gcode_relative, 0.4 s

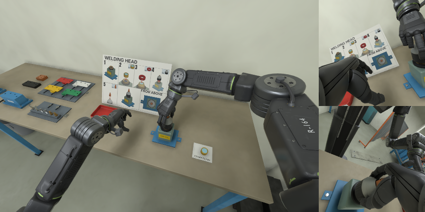R 501 -82 131, 0 0 -100, -66 75 0, 45, tips 12 10 105, 20 67 105, 5 68 105, -9 36 47, -18 35 42. L 505 89 141, 20 -36 -91, -95 16 -28, 37, tips 13 -5 105, 12 -73 106, 5 -37 63, -9 -34 56, -18 -33 50. Base. Head -6 45. Camera 135 -8 603, 70 -7 -71, -11 -99 0

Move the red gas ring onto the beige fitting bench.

T1 G91 G1 X0.2 Y0.2 Z35.4 A0.9 B0.0 C-2.5 S30.2
